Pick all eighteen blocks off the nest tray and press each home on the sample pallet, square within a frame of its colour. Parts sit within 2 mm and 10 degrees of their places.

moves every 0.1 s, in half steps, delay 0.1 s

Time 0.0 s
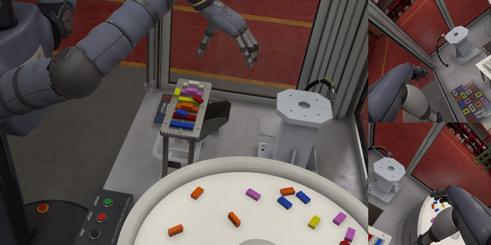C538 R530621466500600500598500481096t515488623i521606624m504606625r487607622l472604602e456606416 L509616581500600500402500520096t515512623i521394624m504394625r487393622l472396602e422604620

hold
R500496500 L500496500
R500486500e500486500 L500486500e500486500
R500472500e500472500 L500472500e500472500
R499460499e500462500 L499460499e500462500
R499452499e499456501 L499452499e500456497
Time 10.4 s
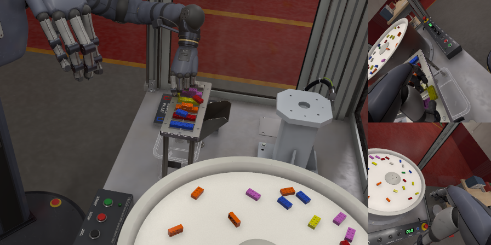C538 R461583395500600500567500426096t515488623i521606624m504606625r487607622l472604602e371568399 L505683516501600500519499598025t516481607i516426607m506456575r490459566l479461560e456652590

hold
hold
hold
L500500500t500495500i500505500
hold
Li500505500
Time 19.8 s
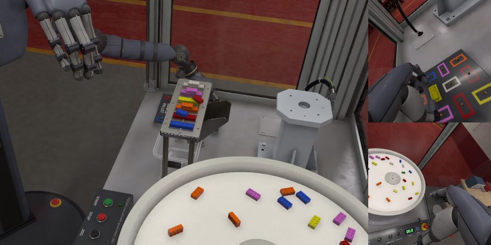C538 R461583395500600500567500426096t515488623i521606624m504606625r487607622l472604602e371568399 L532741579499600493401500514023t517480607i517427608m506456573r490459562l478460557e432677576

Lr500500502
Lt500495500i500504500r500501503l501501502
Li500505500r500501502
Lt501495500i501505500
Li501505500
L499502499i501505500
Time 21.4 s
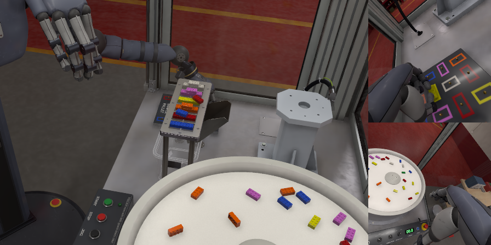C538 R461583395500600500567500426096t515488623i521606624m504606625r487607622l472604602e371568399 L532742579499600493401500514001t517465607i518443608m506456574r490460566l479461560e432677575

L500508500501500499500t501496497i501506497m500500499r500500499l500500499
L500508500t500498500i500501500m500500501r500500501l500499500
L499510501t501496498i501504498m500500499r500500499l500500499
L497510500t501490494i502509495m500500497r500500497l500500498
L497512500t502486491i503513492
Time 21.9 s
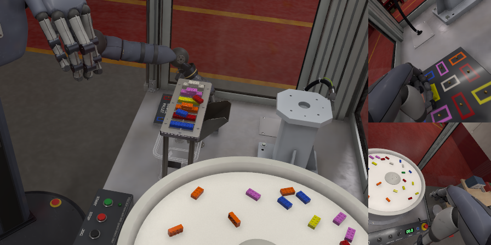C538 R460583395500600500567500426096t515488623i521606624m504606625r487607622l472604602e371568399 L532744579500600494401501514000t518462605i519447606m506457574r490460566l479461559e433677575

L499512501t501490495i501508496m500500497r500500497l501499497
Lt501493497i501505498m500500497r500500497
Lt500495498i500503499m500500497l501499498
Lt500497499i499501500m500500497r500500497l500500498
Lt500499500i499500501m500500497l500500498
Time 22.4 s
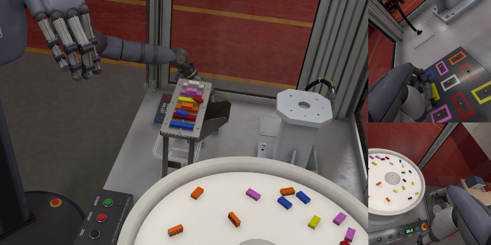C538 R460583395500600500567500426096t515488623i521606624m504606625r487607622l472604602e371568399 L532744579500600494401501514000t518459604i520449605m506456568r490460561l479460555e433677575

L497510500t500500501i499499502
L497504500t500505503i499494503m500500501r500500501l500500501
L497494500499500501500t499513504i498484503m500499504r500500503l500500503
L499480501t498520502i497479502m500500504r500501504l500501503
L500462500t498518501i497481501l500500502
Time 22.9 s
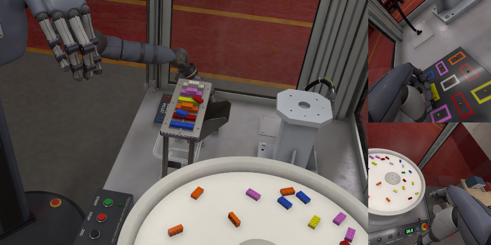C538 R461583395500600500567500426096t515488623i521606624m504606625r487607622l472604602e371568399 L532744579499600494401500515000t518464605i519443606m506456567r490460561l479460555e433677575

L498436496t499510500m500500505r500500502l500500502
L494418492503502500500i500497500m500500505r500500502
L492404488l500500502
L490400481r500500502
L490400472501500501500r500499501
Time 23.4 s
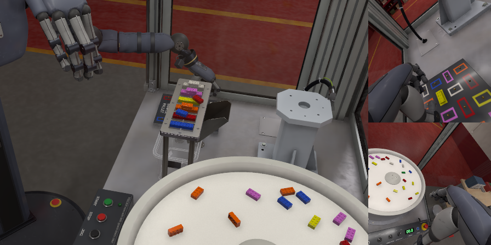C538 R461583395500600500567500426096t515488623i521606624m504606625r487607622l472604602e371568399 L531726577500600495401501515026t516481607i516425607m506456574r490461565l478460558e428675580

L490400467503502500500
L487402461l501501501
L486406455501502501500
L484410448501502501500e519496503
L484414443e524496500
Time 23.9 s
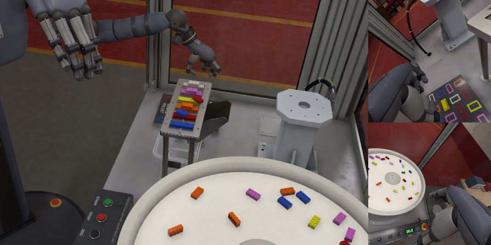C538 R461583395500600500567500426096t515488623i521606624m504606625r487607622l472604602e371568399 L527700568500600497401501516026t516481607i517425607m506456574r490460566l479461560e428672584

L484418434
L483422429501502501500
L482430424
L482434419
L481442413500500500500
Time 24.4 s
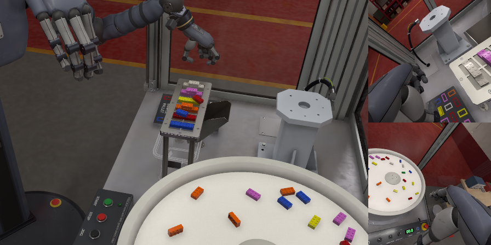C538 R461583395500600500567500426096t515488623i521606624m504606625r487607622l472604602e371568399 L523679551500600498401500517026t516481607i517425607m506456574r490460566l479461560e436671584

L481452408501502499500
L482464403
L482474403
L484496416501502501500
L490518437
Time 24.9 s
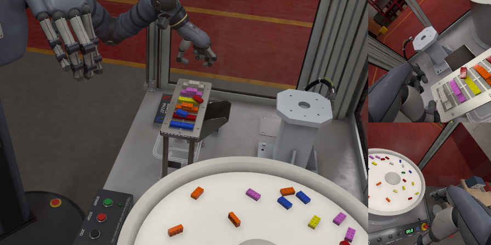C538 R461583395500600500567500426096t515488623i521606624m504606625r487607622l472604602e371568399 L517667526501600499402501518026t516481607i517425607m506456574r490460566l479461560e451667578

L494532465
L498534487
L500522500
L500508503
hold
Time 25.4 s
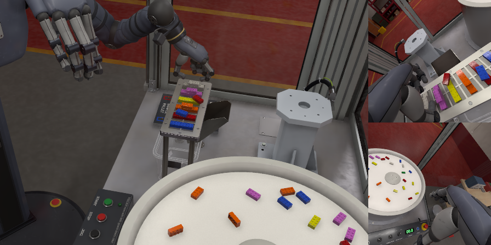C538 R461583395500600500567500426096t515488623i521606624m504606625r487607622l472604602e371568399 L516673517500600500402500519026t516481607i517425607m506456574r490460566l479461560e451669576

hold
L499518499
L497538500
L497542500
L500532500
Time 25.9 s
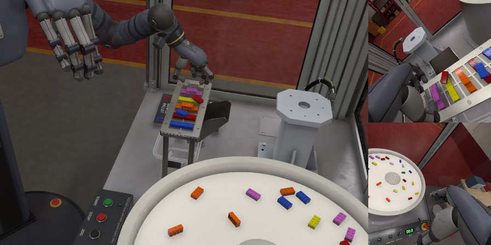C538 R461583395500600500567500426096t515488623i521606624m504606625r487607622l472604602e371568399 L516677517500600500402500519026t516481607i517425607m506456574r490460566l479461560e449670576

L500524500
L500518500
L500510500
hold
hold
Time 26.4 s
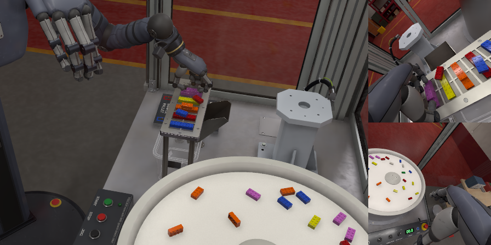C538 R461583395500600500567500426096t515488623i521606624m504606625r487607622l472604602e371568399 L516683517500600500402500519026t516481607i517425607m506456574r490460566l479461560e445672576

hold
Lt501495499i500505500
hold
Lt501496500i501505500
Li500505500
Li500505500
Lt500497500i500499500
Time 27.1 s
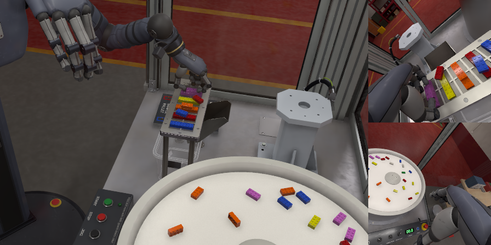C538 R461583395500600500567500426096t515488623i521606624m504606625r487607622l472604602e371568399 L516683517500600500402500519018t517477607i517431608m506456574r490460566l479461560e445672576

Lt500496500i500499500
Lt500496500
Lt500500499i500503499
Lt500498498i501505498m500500498r500500498l500499498
Lm500500497r500500497l500500497
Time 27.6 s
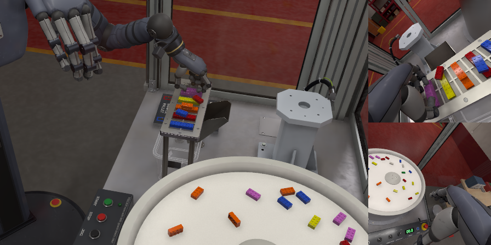C538 R461583395500600500567500426096t515488623i521606624m504606625r487607622l472604602e371568399 L516683517500600500402500519015t517474607i517431608m506456574r490460566l479461560e445672576

Lt500497499i501505499m500500497
Lt500496499m500500497r500500497l500500497
Lt501495499i501506499m500500497
Lt501494499i501507498m500500497r500499497l501499498
Lt500493498i501508497m500500497l500499498
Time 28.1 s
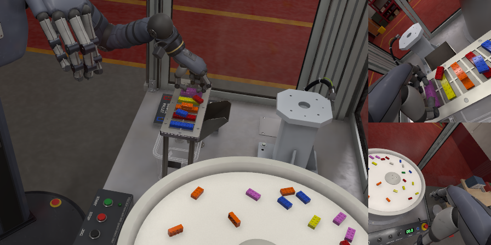C538 R461583395500600500567500426096t515488623i521606624m504606625r487607622l472604602e371568399 L516683517500600500402500519015t517474606i517432608m506456570r491460561l479461556e445672576

Lm500500497r499499498
Lt500492497i501509496m500500497r499499498l500499498
L499498499t501491497m500500497r500499498l500499498
L500492500
L500480500i502510496m500499498r500499498l500499498
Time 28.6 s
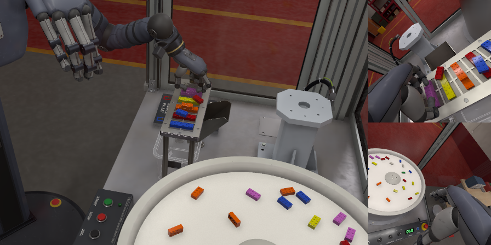C538 R461583395500600500567500426096t515488623i521606624m504606625r487607622l472604602e371568399 L516683517500600500402500519015t517474606i517432608m506456565r490458558l478459553e445672576

L500468500
L497462500
L499462499
L500472500
L501486501
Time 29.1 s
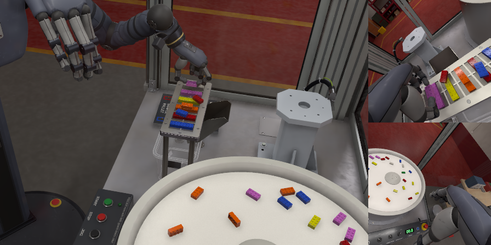C538 R461583395500600500567500426096t515488623i521606624m504606625r487607622l472604602e371568399 L516676517500600500402500519016t517474607i518432608m506455563r490457556l478458551e449670576

hold
hold
hold
L503498524497500500500
L507496549
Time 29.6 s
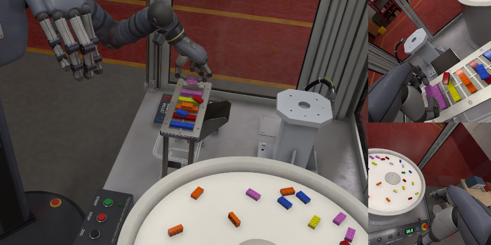C538 R461583395500600500567500426096t515488623i521606624m504606625r487607622l472604602e371568399 L516674518500600500402500519016t517474607i518432608m506455563r490457556l478458551e451669575

L511498577496498502500
L518504594494498500500
L524516599496498499500
L526528596497498500500
L530542589497498500500
